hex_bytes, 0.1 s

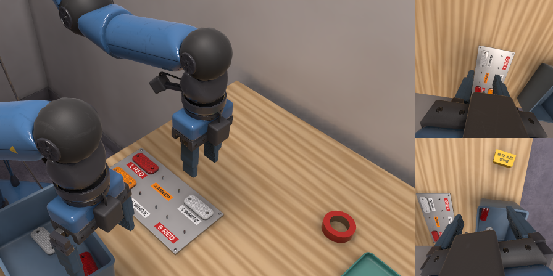R -127 594 385, 6 100 -3, -56 1 -83, 94. L 17 600 566, 0 100 0, -70 0 -71, 42. Camera 743, 3 69 72, 100 -5 0

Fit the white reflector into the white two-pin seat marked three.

done
